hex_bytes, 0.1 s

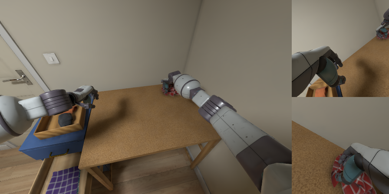R 198 675 876, 0 100 0, -9 0 100, 37, tips 21 30 153, 30 87 154, 5 87 155. L -314 457 479, 0 94 33, 0 33 -94, 36, tips 21 -30 153, 30 -86 155, 6 -86 155. Base. Head -12 41. Camera 1507, 0 66 75, 100 0 0

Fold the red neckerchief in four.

80180081D800800800B03800800800800800800800800800800800800800800800B17800800800800800800800800800800800800800800
